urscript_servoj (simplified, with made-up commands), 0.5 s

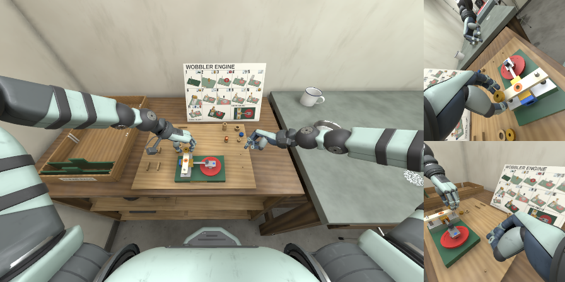R joints 141 53 14 121 -8 -16 -29, 443 -138 140, -25 67 -69, 94 35 0, 0, tips 18 37 68, 14 41 105, 5 37 62, -9 34 56. L joints 141 23 16 114 -10 -23 -75, 450 107 114, -2 0 -100, -24 97 1, 28, tips 12 -19 104, 20 -60 105, 5 -60 105, -8 -35 53. Torso joints 751. Base. Head 0 53. Camera 129 0 596, 60 0 -80, 0 -100 0
right: servoj([2.4617, 0.9200, 0.2473, 2.1068, -0.1361, -0.2742, -0.4998])
right: rq_move(255)
right: set_thumb([0.018, 0.037, 0.068])
right: set_index([0.014, 0.041, 0.105])
right: set_middle([0.005, 0.037, 0.062])
right: set_ring([-0.009, 0.034, 0.056])
left: servoj([2.4596, 0.3977, 0.2742, 1.9898, -0.1666, -0.3968, -1.3014])
left: rq_move(166)
left: set_thumb([0.012, -0.019, 0.104])
left: set_index([0.020, -0.060, 0.105])
left: set_middle([0.005, -0.060, 0.105])
left: set_ring([-0.008, -0.035, 0.053])
set_torso([0.751])
set_base([0.000, 0.000, 0.0000])
set_head([-0.0012, 0.9193])

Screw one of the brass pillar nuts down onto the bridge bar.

right: servoj([2.4599, 0.9179, 0.2493, 2.1046, -0.1364, -0.2745, -0.4979])
right: set_thumb([0.018, 0.037, 0.067])
right: set_middle([0.005, 0.036, 0.063])
right: set_ring([-0.009, 0.034, 0.055])
left: servoj([2.5597, 0.2485, 0.4845, 2.2812, 0.3824, 0.2628, -0.1363])
left: set_index([0.020, -0.059, 0.105])
left: set_middle([0.005, -0.059, 0.105])
left: set_ring([-0.008, -0.034, 0.054])
set_base([0.000, 0.000, -0.0002])
